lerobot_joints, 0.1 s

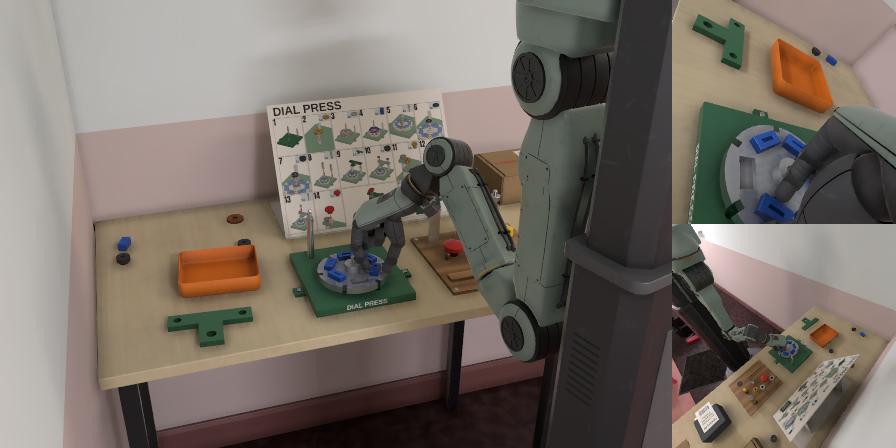R joints 8 -7 135 29 -100 -39, 454 60 837, 1 0 -100, 73 69 1, 11, tips 20 36 149, 21 77 149, 9 54 76, -13 51 67. Torso joints 578. Base. Camera -571 768 1588, 76 -46 -47, -52 -85 -1
{"j1.pos": 7.8, "j2.pos": -6.7, "j3.pos": 135.4, "j4.pos": 28.7, "j5.pos": -100.3, "j6.pos": -39.2, "grip.pos": 9, "thumb_x.pos": 20.0, "thumb_y.pos": 35.7, "thumb_z.pos": 148.8, "index_x.pos": 20.7, "index_y.pos": 76.6, "index_z.pos": 149.3, "middle_x.pos": 8.5, "middle_y.pos": 54.3, "middle_z.pos": 76.1, "ring_x.pos": -13.3, "ring_y.pos": 50.5, "ring_z.pos": 67.3, "t1.pos": 578.4, "forward.pos": 0.0, "left.pos": 0.0, "turn_left.pos": 0.0}

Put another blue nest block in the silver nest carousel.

{"j1.pos": 7.9, "j2.pos": -6.0, "j3.pos": 136.4, "j4.pos": 29.0, "j5.pos": -101.6, "j6.pos": -38.1, "grip.pos": 21, "thumb_x.pos": 19.9, "thumb_y.pos": 27.0, "thumb_z.pos": 148.8, "index_x.pos": 18.7, "index_y.pos": 91.8, "index_z.pos": 149.8, "middle_x.pos": 8.5, "middle_y.pos": 52.8, "middle_z.pos": 82.7, "ring_x.pos": -13.2, "ring_y.pos": 48.9, "ring_z.pos": 75.1, "t1.pos": 578.4, "forward.pos": 0.1, "left.pos": 0.0, "turn_left.pos": 0.0}
